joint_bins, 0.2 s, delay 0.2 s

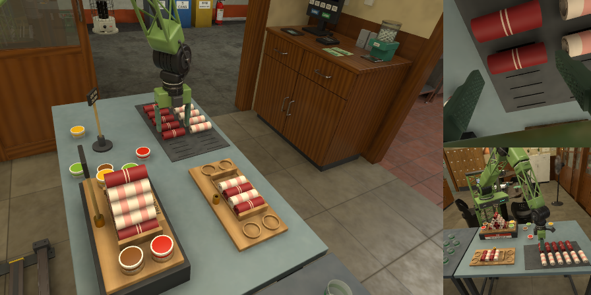R joints -10 54 98 0 28 -53, 891 143 57, 0 0 -100, 89 -45 0, 93. Torso joints 736. Base. Camera 255 -402 595, 70 38 -60, 53 -84 9

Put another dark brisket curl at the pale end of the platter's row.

128 131 128 128 126 128 229 128 128 128 128
